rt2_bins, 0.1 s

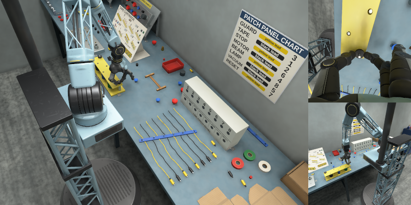R 394 341 103, -1 0 -100, 100 10 -1, 22, tips 0 -24 175, 30 104 173, 0 22 177, -30 95 176. Base. Camera -128 -698 1228, 41 51 -76, 82 -57 6

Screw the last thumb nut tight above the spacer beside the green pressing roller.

0 128 128 128 128 128 128 243 128 128 128 128 128 128 128 128 128 128 128 128 128 128 128
